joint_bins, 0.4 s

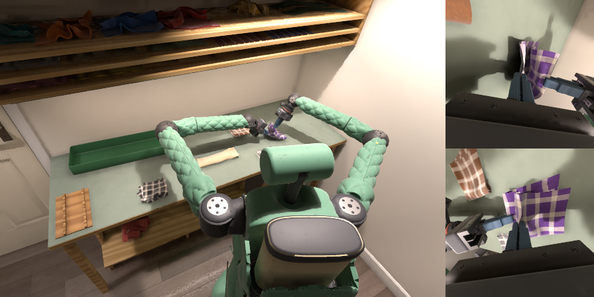R joints 92 43 -91 88 117 -79 -157, 847 -158 84, -16 45 -88, 30 -83 -48, 2. L joints 92 32 -100 101 91 -31 -92, 828 -103 44, 27 -72 -64, 21 -61 77, 2. Torso joints 458. Base. Camera -416 268 1045, 73 -5 -68, -3 -100 4

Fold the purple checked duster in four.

129 124 125 133 119 130 137 0 121 135 129 133 125 135 124 0 128 128 128 128
